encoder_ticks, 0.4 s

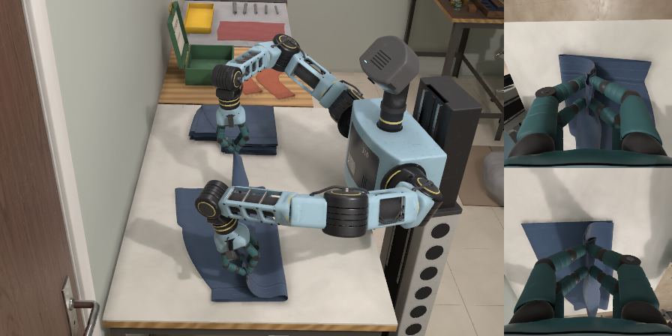R joints 126 50 -110 103 -61 97 60, 430 -213 987, -10 2 -99, -98 17 10, 0, tips 18 -9 129, 19 6 128, -19 8 129, -19 -7 129. L joints 114 29 -121 77 -55 96 28, 479 194 893, -36 6 -93, 92 -16 -36, 0, tips 19 9 128, 19 -7 129, -19 -9 129, -19 7 128. Torso joints 578. Base. Camera 730 1233 1914, -20 -80 -56, -98 22 3
3486,2621,801,3220,1352,3152,2730,0,18,-9,129,19,6,128,-19,8,129,-19,-7,129,3344,2380,666,2920,1427,3138,2371,0,19,9,128,19,-7,129,-19,-9,129,-19,7,128,578,0,0,2048

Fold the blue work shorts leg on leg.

3412,2563,761,3103,1333,3111,2649,0,18,16,113,19,-29,100,-19,-29,99,-19,30,99,3294,2325,663,2819,1428,3156,2333,0,19,-15,113,19,29,100,-19,28,99,-19,-29,100,578,0,0,2048
